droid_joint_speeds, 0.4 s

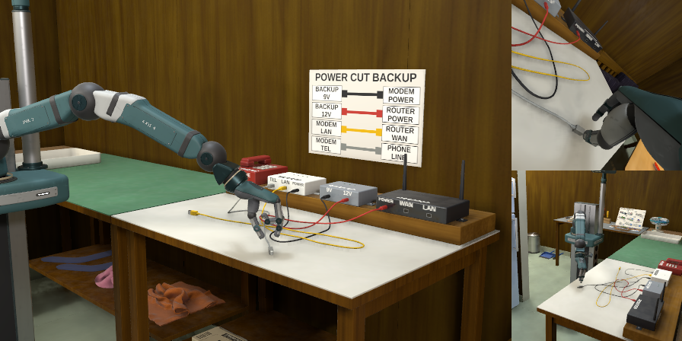R joints -31 64 54 16 -10, 738 416 53, 19 0 -98, 77 62 15, 12, tips 16 28 124, 15 66 125, 6 43 74. Torso joints 575. Base. Camera 1710 -576 453, -71 69 -17, 70 72 -1

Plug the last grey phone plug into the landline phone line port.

[-0.01, 0.12, 0.00, -0.15, 0.04, 0.88, 0.000, 0.000, 0.000, 0.000, 0.000, 0.000, 0.000, 0.000, 0.000, 0.000, 0.000, 0.000, 0.000]
